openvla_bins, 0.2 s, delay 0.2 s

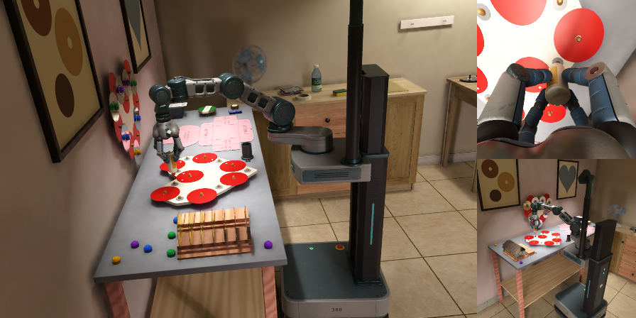R -276 -7 1641, 9 91 41, -89 -11 44, 29, tips 0 -23 158, 25 0 157, 0 26 157, -24 0 157. Base. Camera 793, -9 -91 -41

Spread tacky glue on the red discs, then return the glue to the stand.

126 136 128 128 128 128 24 128 128 128 128 128 128 128 128 128 128 128 128 128 128 128
